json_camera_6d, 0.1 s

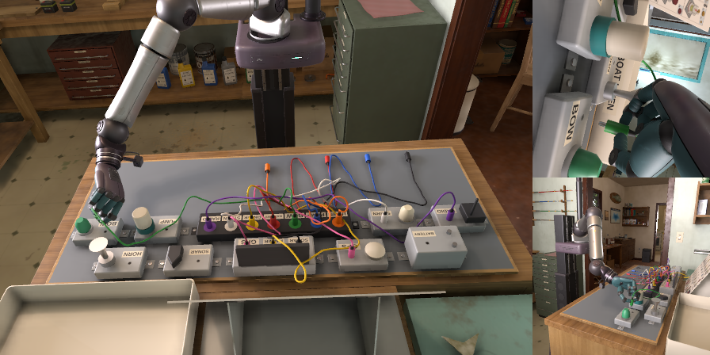R -424 105 984, -53 85 -5, 72 42 -55, 2, tips 17 34 106, 19 58 107, 7 45 62, -10 42 56, -22 41 51. Base. Camera 1708, -6 -73 -68
{"arm": {"position": [-0.424, 0.105, 0.984], "rotation": [0.447, 0.328, 0.832, 0.720, 0.421, -0.552], "gripper": 0.002, "thumb": [0.017, 0.034, 0.106], "index": [0.019, 0.058, 0.107], "middle": [0.007, 0.045, 0.062], "ring": [-0.010, 0.042, 0.056], "little": [-0.022, 0.041, 0.051]}, "base": [0.000, 0.000, 0.000]}

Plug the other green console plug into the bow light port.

{"arm": {"position": [-0.425, 0.119, 0.990], "rotation": [0.459, 0.359, 0.812, 0.694, 0.426, -0.581], "gripper": 0.000, "thumb": [0.019, 0.046, 0.099], "index": [0.021, 0.045, 0.100], "middle": [0.007, 0.045, 0.062], "ring": [-0.010, 0.043, 0.056], "little": [-0.021, 0.041, 0.051]}, "base": [0.000, 0.000, 0.000]}
